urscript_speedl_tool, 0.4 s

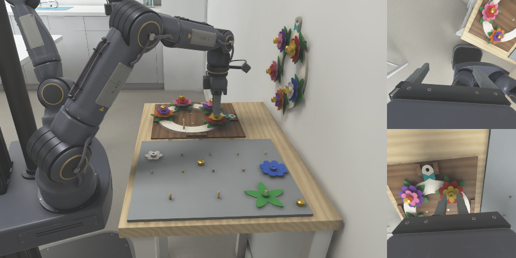R 79 409 916, 0 100 0, 6 0 -100, 23. L -263 222 1137, 0 100 0, 37 0 -93, 110. Base. Camera 473, 1 47 89, 100 -1 0

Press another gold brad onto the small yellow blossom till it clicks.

speedl(in_tool([-0.043, 0.147, -0.020, 0.00, 0.00, 0.00]), a=5) # right
rq_move(196) # right
speedl(in_tool([0.000, -0.001, 0.000, 0.00, 0.00, 0.00]), a=5) # left
rq_move(0) # left
set_base([0.000, 0.000, 0.000])
